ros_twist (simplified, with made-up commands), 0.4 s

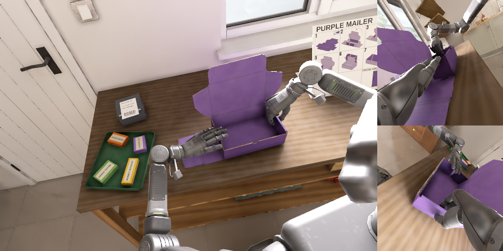R 514 -161 53, -1 -5 -100, 14 99 -5, 0, tips 16 38 124, 17 57 124, 7 45 63, -10 43 56, -22 42 51. L 514 117 0, -5 -59 -81, -17 80 -57, 30, tips 56 -104 74, 27 -144 96, 4 -153 102, -18 -145 97, -40 -122 85. Base. Camera 37 274 770, 65 -12 -75, -33 -93 -14

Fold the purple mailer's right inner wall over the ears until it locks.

right_twist: {linear: {x: -0.002, y: -0.004, z: -0.003}, angular: {x: 0.57, y: -0.09, z: 0.00}}
right_gripper: {position: 0.000}
right_thumb: {thumb_x: 0.000, thumb_y: 0.000, thumb_z: 0.000}
right_index: {index_x: -0.002, index_y: 0.007, index_z: 0.002}
right_middle: {middle_x: 0.000, middle_y: 0.000, middle_z: 0.000}
right_ring: {ring_x: 0.000, ring_y: 0.000, ring_z: 0.000}
right_little: {little_x: 0.000, little_y: 0.000, little_z: 0.000}
left_twist: {linear: {x: -0.001, y: -0.001, z: 0.000}, angular: {x: 0.00, y: 0.00, z: 0.00}}
left_gripper: {position: 0.029}
left_thumb: {thumb_x: 0.003, thumb_y: 0.001, thumb_z: 0.001}
left_index: {index_x: -0.003, index_y: 0.002, index_z: 0.002}
left_middle: {middle_x: 0.000, middle_y: 0.000, middle_z: 0.000}
left_ring: {ring_x: 0.000, ring_y: 0.000, ring_z: 0.000}
left_little: {little_x: 0.000, little_y: 0.000, little_z: 0.000}
cmd_vel: {linear: {x: 0.000, y: 0.000}, angular: {z: 0.000}}
